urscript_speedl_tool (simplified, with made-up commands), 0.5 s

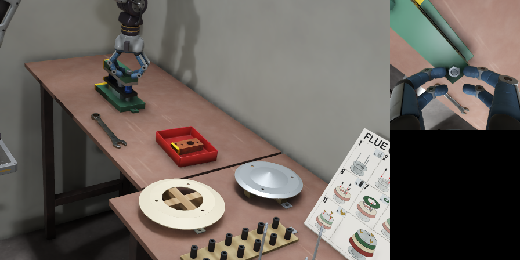R -156 671 1676, 0 100 0, 99 0 -12, 28, tips 18 -22 131, 18 22 131, -18 21 130, -18 -21 130. Camera 1650, 5 45 89, 99 -10 0

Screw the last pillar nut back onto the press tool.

speedl(in_tool([0.020, 0.033, -0.001, 0.01, 0.01, -2.14]), a=5)
rq_move(199)
set_thumb([0.000, 0.000, 0.000])
set_index([0.000, 0.000, 0.000])
set_middle([0.000, 0.000, 0.000])
set_ring([0.000, 0.000, 0.000])
